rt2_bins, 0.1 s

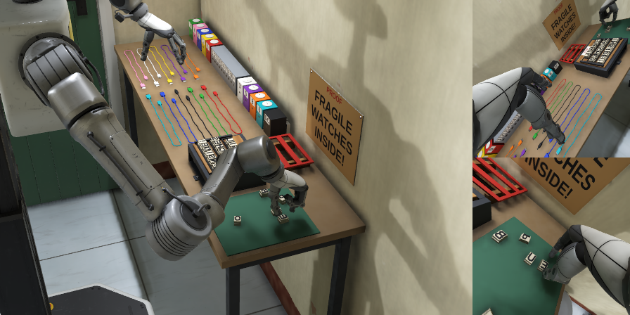R 592 -252 42, -7 -1 -100, 99 8 -7, 16, tips 15 28 135, 17 74 135, 7 47 80, -11 43 71. L 425 359 238, 0 0 -100, -91 42 0, 104, tips 9 10 133, 25 -112 135, 6 -113 135, -11 -113 131. Base. Camera 38 -1388 1048, 29 78 -56, 94 -34 0

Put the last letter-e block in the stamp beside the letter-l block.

0 128 128 126 128 128 128 216 128 128 128 128 128 128 128 128 128 128 128 128 128 128 128 128 128 128 0 128 128 128 128 128 128 128 128 128 128 128 128 128 128 128
